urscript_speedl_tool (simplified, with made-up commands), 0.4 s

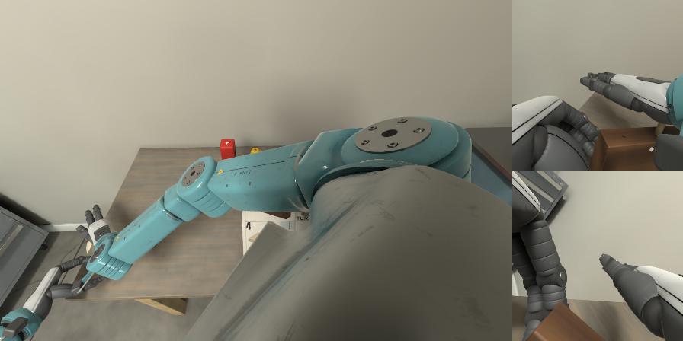R -444 608 249, -29 93 22, -61 -35 71, 30, tips 56 104 74, 27 145 95, 5 153 102. L -425 590 155, 65 57 50, 61 0 -79, 35, tips 15 -22 124, 21 -72 126, 4 -72 125. Base. Head -55 49. Camera 629, 0 76 65, 100 0 0

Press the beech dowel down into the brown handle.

right: speedl(in_tool([-0.002, -0.008, 0.023, 0.00, 0.00, 0.00]), a=5)
right: rq_move(174)
right: set_thumb([0.000, 0.000, 0.000])
right: set_index([0.000, 0.000, 0.000])
right: set_middle([0.000, 0.000, 0.000])
left: speedl(in_tool([0.000, 0.000, 0.000, 0.00, 0.00, 0.00]), a=5)
left: rq_move(160)
left: set_thumb([0.000, 0.000, 0.000])
left: set_index([0.000, 0.000, 0.000])
left: set_middle([0.000, 0.000, 0.000])
set_base([0.000, 0.000, 0.000])
set_head([0.00, 0.00])
